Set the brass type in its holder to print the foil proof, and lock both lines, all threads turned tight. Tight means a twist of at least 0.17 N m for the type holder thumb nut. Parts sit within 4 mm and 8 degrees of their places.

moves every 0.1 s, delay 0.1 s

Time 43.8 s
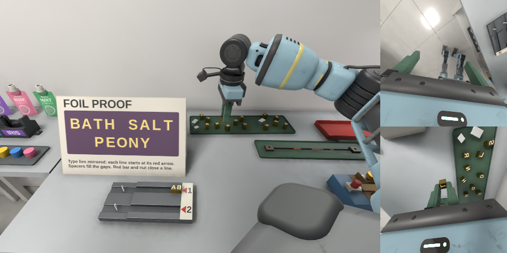C538 R528586366500600501476500597016e596545332 L422539242500600500577500564110e387511178 E460538

R485491466500453500500
R484492466500453500500
R483493466500454501500
R482494467500454501500
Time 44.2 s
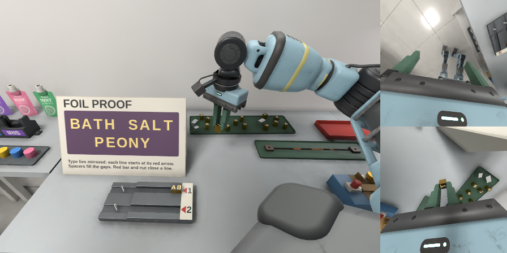C538 R521582351500600501419499558016e595544333 L422539242500600500577500564110e387511178 E460538

R482495467499454500500e489495505
R481496468500453500500
R480498469500453500500
R479501470500454500500
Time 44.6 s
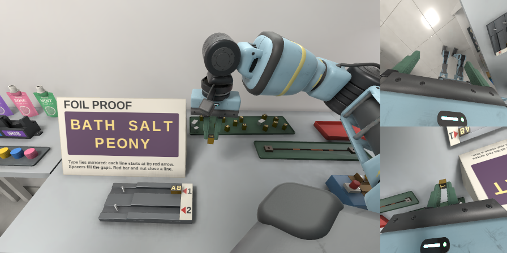C538 R514582339500600500400500500016e591544335 L422540242500600500577500564110e386511178 E460538

R478502471500454500500
R476505472500454501500e476501508
R474508473500454501500e471500507
R472513475500454500500e467504507
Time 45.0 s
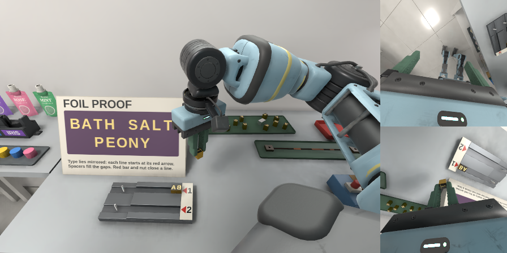C538 R504582326500600500424500435016e581543338 L422539242500600500577500564110e387510178 E460538

R469519477500454501500
R467529481500457500500
R467532488500462501500
R474529495500475501500
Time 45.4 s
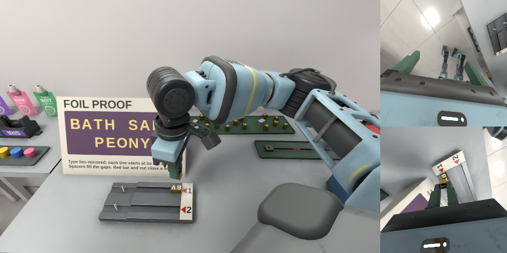C538 R489594316500600500487500401016e561550341 L422540242500600500577500564110e387511178 E460538

R483522500500487501500
R491512502500495500500
R497504501
hold
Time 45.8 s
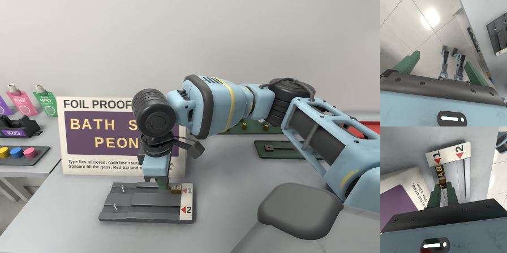C538 R484600316500600500499500400016e557553341 L422540242500600500577500564110e387511178 E460538

hold
hold
R501505501
R501510501
R500512500e502502500
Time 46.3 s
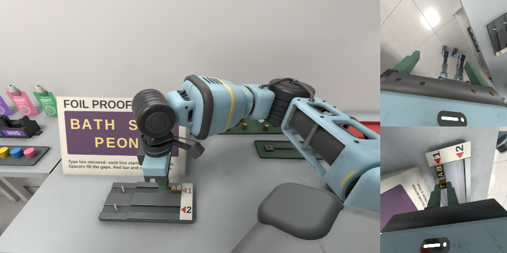C538 R484601316500600500498500400016e557554341 L422540242500600500577500564110e387511178 E460538

R500510500
R501507501
R501505501
R502503500
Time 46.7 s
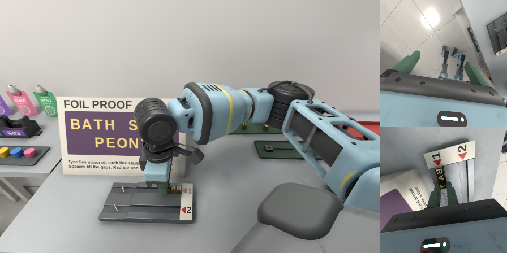C538 R484606317500600500498500400016e558555341 L422540242500600500577500564110e387511178 E460538

R503501500
R502503500
R501505500
R501504500
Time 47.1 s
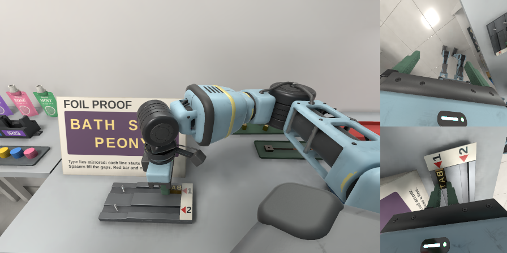C538 R485607317500600500498500400016e559556341 L422540242500600500577500564110e386511178 E460538

hold
R501503500500500500500
hold
R501504500500500500510
hold
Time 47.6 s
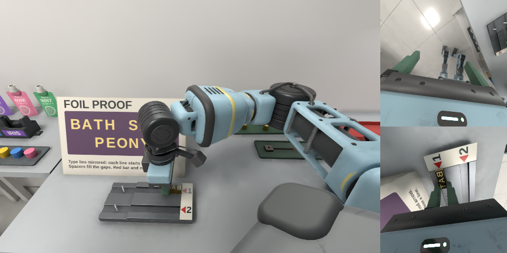C538 R485607317500600500498500400023e559556341 L422540242500600500577500564110e386511178 E460538

R500502500
hold
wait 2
R500495500
R501490499
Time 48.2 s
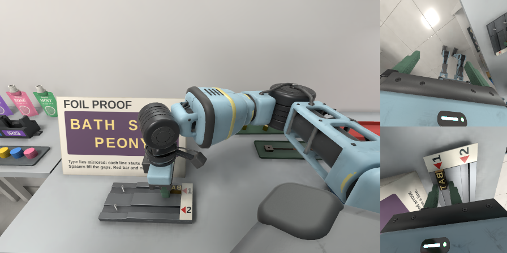C538 R485607317500600500498500400026e559556341 L422540242500600500577500564110e386511178 E460538

R509483496500504500500
R518480493500510500500
R529482493500523500500
R536487497499535499500
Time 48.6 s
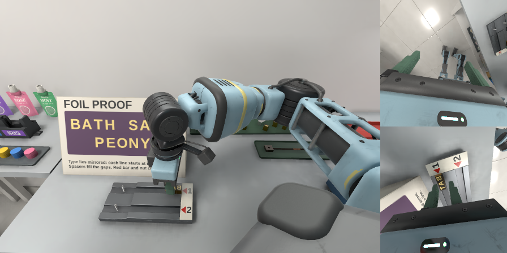C538 R491600315500600500487500401026e562553341 L422540242500600500577500564110e387511178 E460538

R537493503499543500500e540493495
R533498508500548499500e539494494
R529500511500550499500e534497492
R525500514499550499500e532498491
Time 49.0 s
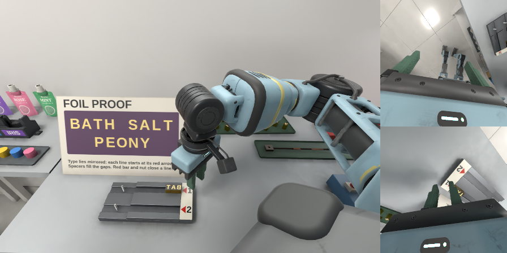C538 R506597317500600500428500430026e578550339 L422539242500600500577500564110e386511178 E460538

R523501517499549500500e530499490
R520500519500549499500e525498491
R518500520500550499500e521497491
R516500521500550499500
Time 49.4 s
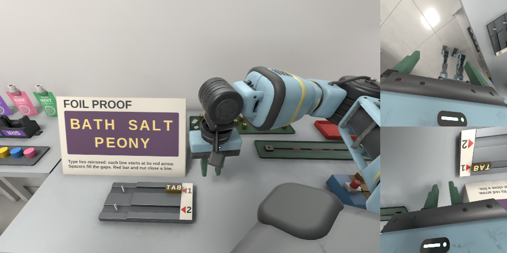C538 R516598325500600500400500507026e593550334 L422540242500600500577500564110e386511178 E460538

R515500523500549500500
R514500524500549500500
R513500525500549500500
R512500525500549499500
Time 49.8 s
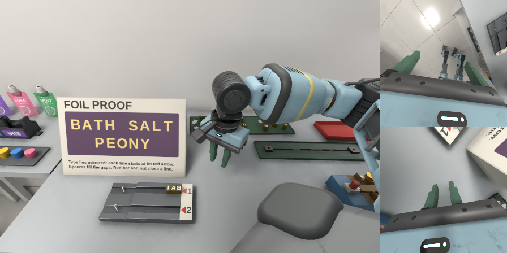C538 R522598334500600500425500567026e599550331 L422540242500600500577500564110e386511178 E460538

R511500526499550499500
R510500526499550500500
R509500527500549500500
R508500527500549499500e501498500
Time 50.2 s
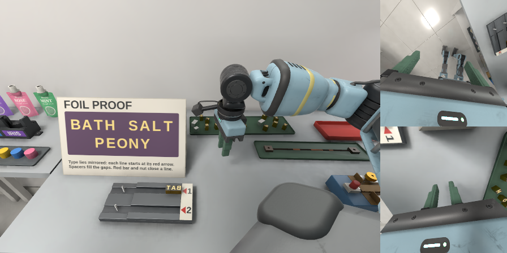C538 R527598347500600500500500600026e602550329 L422540242500600500577500564110e386511178 E460538

R508500527500549499500e499496501
R508499528500549500500
R508500529500550500500
R507501529500550500500
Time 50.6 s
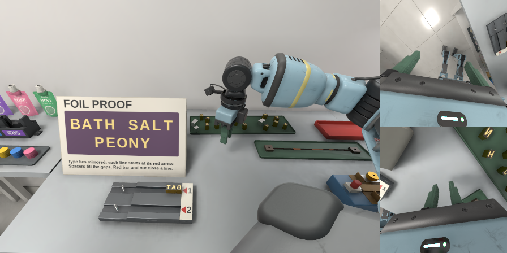C538 R530598359500600500568500573026e602549329 L422539242500600500577500564110e387511178 E460538

R506500529500549500500
R506500528500549500500
R507501528500549499500e493498504
R508501528500549499500
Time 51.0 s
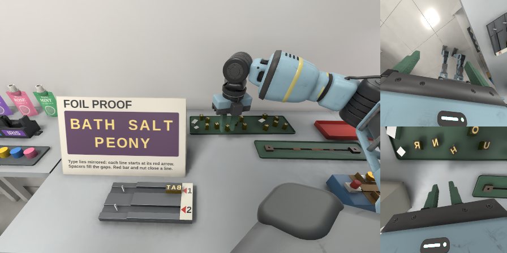C538 R533598372500600500600500507026e599549331 L422539242500600500577500564110e387511178 E460538

R507504528500549500500
R508508527500549500500
R508509525500546500500
R508510521500540500500
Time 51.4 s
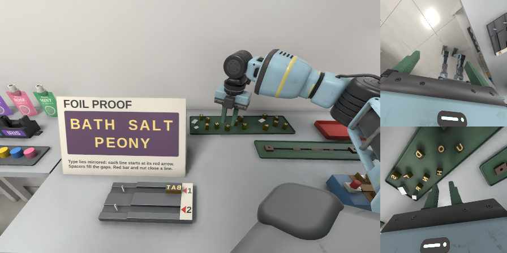C538 R536601384500600499579500439026e595550333 L422539242500600500577500564110e387511178 E460538

R506509514500527500500
R503505507501514500500
R501502502501505500500
R501501500
